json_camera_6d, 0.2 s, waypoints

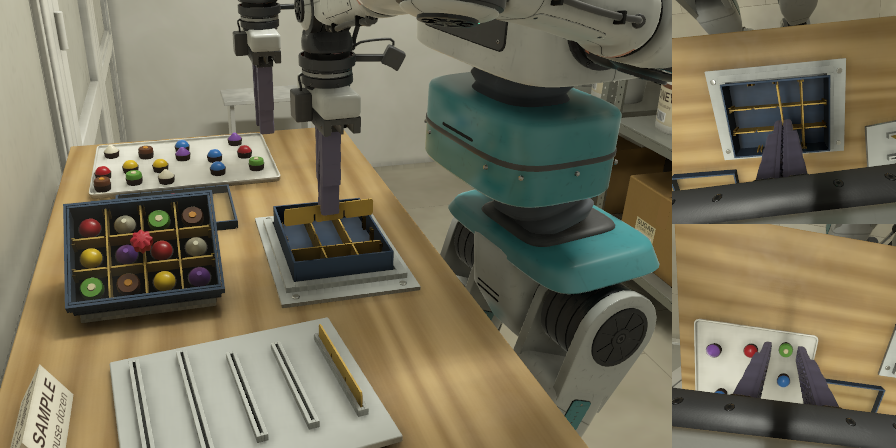R -125 -179 1228, 0 89 45, 24 44 -87, 37. L -10 -28 940, 1 90 44, 29 42 -86, 1. Base. Camera 475, 0 -90 -45
{"right": {"position": [-0.125, -0.179, 1.228], "rotation": [0.971, -0.109, 0.211, 0.238, 0.435, -0.868], "gripper": 0.037}, "left": {"position": [-0.010, -0.028, 0.940], "rotation": [0.958, -0.133, 0.255, 0.288, 0.424, -0.859], "gripper": 0.001}, "base": [0.000, 0.000, 0.000]}

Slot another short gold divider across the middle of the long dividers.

{"right": {"position": [-0.125, -0.179, 1.228], "rotation": [0.971, -0.108, 0.211, 0.237, 0.435, -0.869], "gripper": 0.037}, "left": {"position": [-0.009, -0.024, 0.951], "rotation": [0.973, -0.107, 0.202, 0.229, 0.431, -0.873], "gripper": 0.000}, "base": [0.000, 0.000, 0.000]}
